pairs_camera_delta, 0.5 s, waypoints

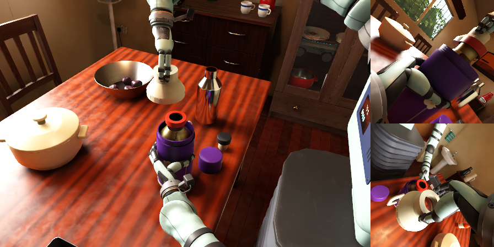R -52 -142 741, -4 78 62, 0 62 -78, 58, tips 12 4 105, 18 75 106, 3 75 105. L -29 77 775, 42 -58 70, 91 29 -30, 81, tips 13 13 102, 19 -97 98, 4 -97 100. Base. Camera 674, 4 -78 -63

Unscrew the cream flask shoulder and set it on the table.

R: position x=-15 y=+66 z=+96 rotation rx=-0.6 ry=+24.8 rz=+20.0 grip=-15 thumb thumb_x=+3 thumb_y=+31 thumb_z=-5 index index_x=-1 index_y=-19 index_z=-1 middle middle_x=+1 middle_y=-11 middle_z=-1 | L: position x=+0 y=+0 z=+1 thumb thumb_x=-2 thumb_y=-34 thumb_z=+3 index index_x=-1 index_y=+17 index_z=+4 middle middle_x=+0 middle_y=+18 middle_z=+3 | base forward=+0 left=+0 turn_left=+0.0
